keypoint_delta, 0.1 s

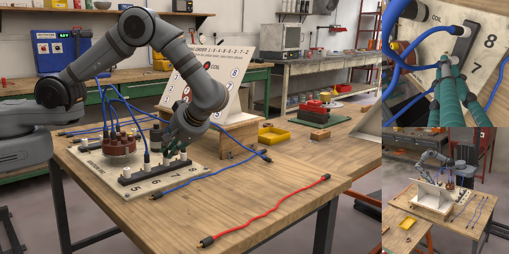R -75 358 936, -41 71 57, 91 34 24, 20. Base. Camera 446, 0 29 96, 100 1 0

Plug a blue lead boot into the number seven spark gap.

R500511501519508503483494493 B500500500
